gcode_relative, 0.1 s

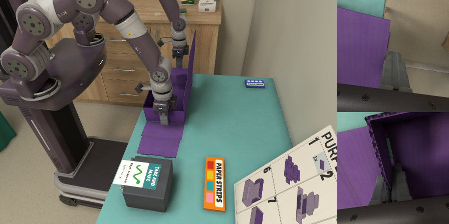R 464 -112 15, 0 5 -100, -2 100 5, 6. L 448 276 15, 0 0 -100, -2 100 0, 0. Base. Camera 630 -708 599, -19 73 -66, 98 21 -4

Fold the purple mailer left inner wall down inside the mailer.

T1 G91 G1 X0.0 Y0.0 Z0.0 A0.0 B0.0 C0.0 S0.4
T2 G91 G1 X0.3 Y-2.7 Z-0.1
